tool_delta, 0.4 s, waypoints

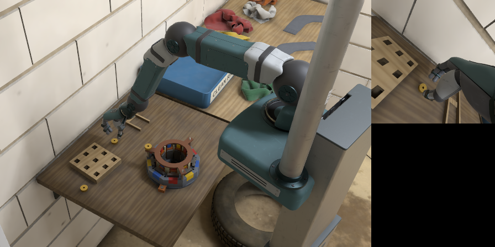R -221 1159 1166, 1 100 -1, -83 1 56, 34, tips 15 23 124, 24 71 125, 7 72 125. Base. Camera 1214, 3 68 73, 100 -5 0

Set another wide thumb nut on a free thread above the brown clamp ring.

R498500540499500500501t500500500m500500501 B500500500
